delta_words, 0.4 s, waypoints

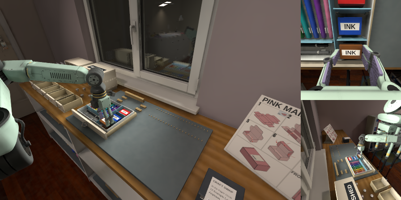R -242 484 566, 0 100 0, 79 0 -61, 62. Base. Camera 563, 0 54 84, 100 0 0

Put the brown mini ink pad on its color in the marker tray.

R down 20 tipaway 0 close 4 B500500500
